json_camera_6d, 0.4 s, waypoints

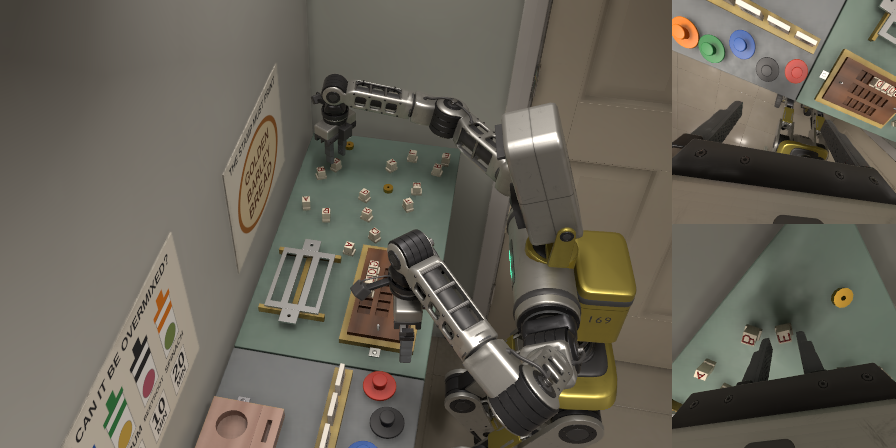R 0 -184 2048, 1 70 71, 67 -54 52, 35. L 125 192 1406, 2 70 71, 4 -71 70, 110. Base. Camera 1382, -2 -70 -71
{"right": {"position": [0.000, -0.184, 2.048], "rotation": [-0.746, -0.466, 0.476, 0.665, -0.537, 0.519], "gripper": 0.035}, "left": {"position": [0.125, 0.192, 1.406], "rotation": [-0.999, -0.014, 0.037, 0.036, -0.712, 0.702], "gripper": 0.110}, "base": [0.000, 0.000, 0.000]}

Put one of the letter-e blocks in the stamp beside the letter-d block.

{"right": {"position": [0.000, -0.168, 2.066], "rotation": [-0.748, -0.465, 0.473, 0.663, -0.538, 0.520], "gripper": 0.035}, "left": {"position": [0.125, 0.192, 1.406], "rotation": [-0.999, -0.014, 0.037, 0.036, -0.712, 0.702], "gripper": 0.110}, "base": [0.000, 0.000, -0.001]}
